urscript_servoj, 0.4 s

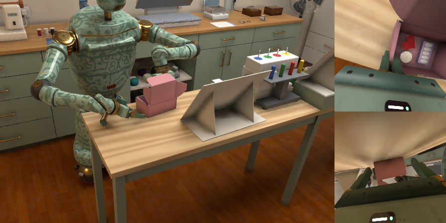R joints 79 43 -64 86 -79 80 -96, 572 -103 792, -16 85 -51, -98 -18 0, 110. L joints 96 34 -78 119 99 -117 119, 548 113 800, 37 -1 -93, -2 -100 0, 9. Torso joints 137. Base. Camera 1584 -719 1515, -66 54 -52, 61 79 5
servoj([1.3821, 0.7451, -1.1209, 1.4959, -1.3815, 1.4046, -1.6834]) # right
rq_move(0) # right
servoj([1.6726, 0.6001, -1.3638, 2.0833, 1.7350, -2.0445, 2.0691]) # left
rq_move(234) # left
set_torso([0.137])
set_base([0.000, 0.000, 0.0000])

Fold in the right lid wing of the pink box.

servoj([1.3813, 0.7015, -1.1286, 1.4901, -1.3986, 1.3702, -1.6450]) # right
servoj([1.6730, 0.6002, -1.3645, 2.0845, 1.7340, -2.0456, 2.0703]) # left
rq_move(254) # left
set_base([0.000, 0.000, -0.0002])
